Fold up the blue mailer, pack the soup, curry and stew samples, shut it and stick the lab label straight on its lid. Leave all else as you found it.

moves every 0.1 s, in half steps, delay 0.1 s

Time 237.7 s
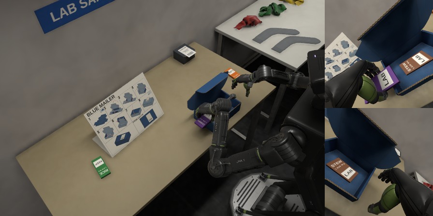C549 R604803542499600501427499568081t515499624i521595625m504595625r488595621l472596607e682793546 L547801493500600500567500426053t516487625i521420625m504419625r487420622l473423609e555795411

R569500553503454503500
R561498544503458505500
R546498533503468503500 Lt500479496r501504499
R527498521502480502500
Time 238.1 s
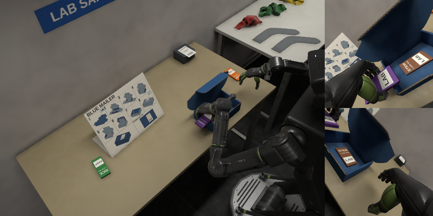C549 R619803553496600502408495539081t515499624i521595625m504595625r488595621l472596607e716778549 L547801493500600500567500426053t517487625i521419625m504419625r487420622l473423609e555795411

R510498508500492502500
hold
Lt499479497r500503500
hold
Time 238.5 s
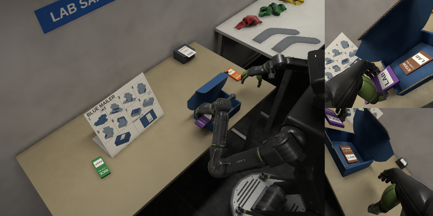C549 R620803555495600502407494536081t515499624i521595625m504595625r488595621l472596607e719776548 L547801493500600500567500426053t517487624i521419625m504419625r488420621l473423609e555795411

hold
hold
R499496494
hold
R499498494
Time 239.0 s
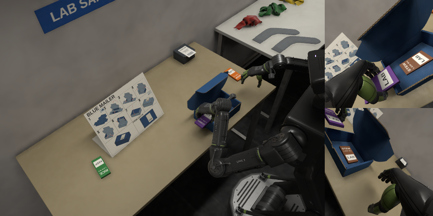C549 R620803554495600502407494536081t515499624i521595625m504595625r488595621l472596607e718776548 L547801493500600500567500426053t516487624i521419625m504419625r488420622l473423609e555795411

R501498496
hold
L502498500
L513500512t498479497
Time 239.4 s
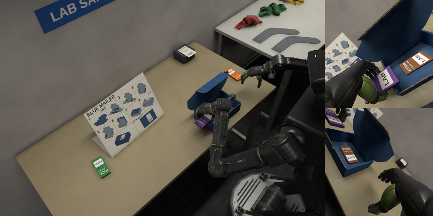C549 R620803554495600502407494536081t515499624i521595625m504595625r488595621l472596607e718777548 L547801493500600500567500426053t516487624i521419625m504419625r488420622l473423609e555795411

L524502526
L541506546
L552510562
L560512571
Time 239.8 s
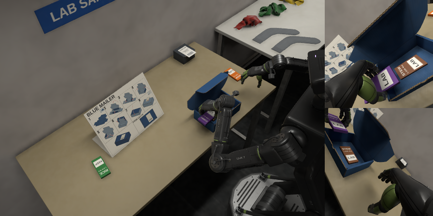C549 R620803554495600502407494536081t515499624i521595625m504595625r488595621l472596607e718777549 L555803503500600500567499426053t515487624i521420625m504419625r488420622l473423609e558796421

L560514571e520494565
L552522569e501476553
L542532563e499474543
L525546548e510492527
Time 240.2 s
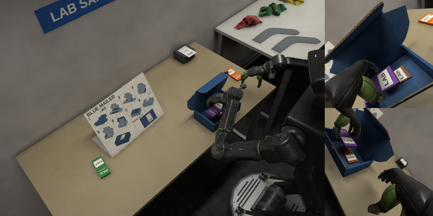C549 R620803554495600502407494536081t515499624i521595625m504595625r488595621l472596607e718777549 L567809519500600499567499426053t515487624i521420625m504419625r488420622l473423609e561793434

L511558532e517512511
L501560516e516518497
L497552507
L498536500t501479497
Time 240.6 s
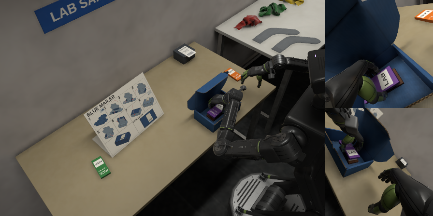C549 R620803554495600502407494536081t515499624i521595625m504595625r488595621l472596607e718777549 L568822524500600499567499426053t515487624i521420625m504419625r488420622l473423609e564796435

L500522498
L500510498
hold
hold
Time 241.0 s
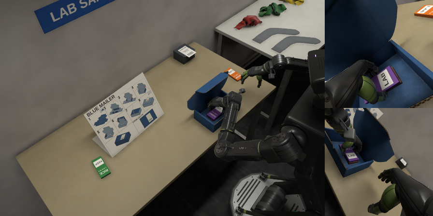C549 R620803554495600502407494536081t515499624i521595625m504595625r488595621l472596607e718777548 L568825524500600500567500426054t515488624i521419626m504419625r488420622l473423609e565797434

Lt500488499i500506500m500503500r500502500
Lt500499500i500501500m500501500r500501500
Lt500502500i500498500m500498500r500498500l500498500
Lt500504500i500496500m500496500r500496500l500495500
Lt500508500i500491500m500490500r500490500l500489500
Lt500513500i500487500m500487500r500487500l500485498
Lt500509500i500490500m500491500
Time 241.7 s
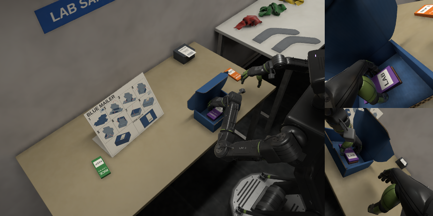C549 R620803554495600502407494536081t515499624i521595625m504595625r488595621l472596607e718777548 L568825524500600500567500426073t515497625i521410626m504409625r488410622l473412609e565797434

hold
Li500499500l500499500
hold
R500498500 Ll500499500
R499500504502496500500 Ll500498499
